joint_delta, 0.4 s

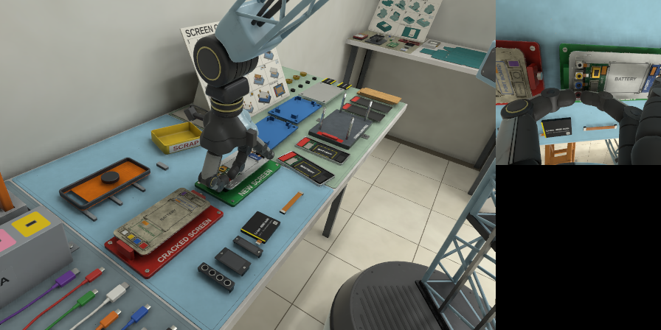R joints -33 67 -46 102 60 44 85, 696 -37 841, -7 -9 -99, -63 -77 12, 6, tips 0 -16 158, 30 120 162, 0 13 160, -30 121 160. Torso joints 624. Camera 740 554 1285, -12 -82 -56, -99 7 10

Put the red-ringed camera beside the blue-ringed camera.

R501501502501501498498497t500502500i500501499m500498500r500500500
